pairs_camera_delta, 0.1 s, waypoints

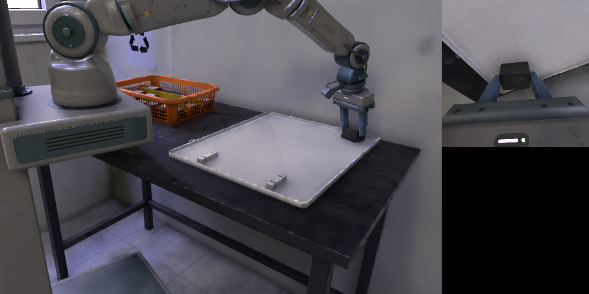R 393 -56 1049, 21 85 48, -47 -35 81, 55. Base. Camera 379, 3 -92 -38

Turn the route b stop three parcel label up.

position x=-11 y=-23 z=-6 rotation rx=+0.0 ry=+0.4 rz=+0.1 grip=-5
